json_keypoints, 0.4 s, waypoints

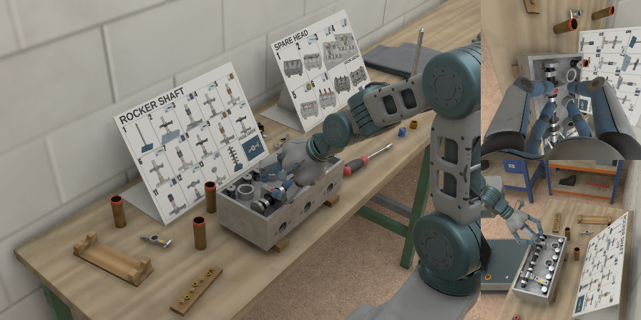R 420 -332 170, 60 -15 -79, 37 -82 44, 40, tips 0 -30 158, 30 0 157, 0 29 157, -29 0 158. Base. Camera 34 570 908, 39 -72 -57, -89 -46 -1
{"arm": {"points": [348.4, -314.1, 264.8, 409.1, -307.1, 157.2, 431.4, -356.7, 183.5], "thumb": [0.0, -30.2, 157.9], "index": [29.7, 0.0, 157.4], "middle": [0.0, 29.2, 157.5], "ring": [-29.3, 0.0, 157.7]}, "base": [0.0, 0.0, 0.000]}

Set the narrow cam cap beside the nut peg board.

{"arm": {"points": [348.5, -313.9, 240.3, 409.3, -307.0, 132.7, 431.5, -356.4, 159.0], "thumb": [0.0, -30.5, 157.9], "index": [30.1, 0.0, 157.5], "middle": [0.0, 29.6, 157.6], "ring": [-29.9, 0.0, 157.8]}}
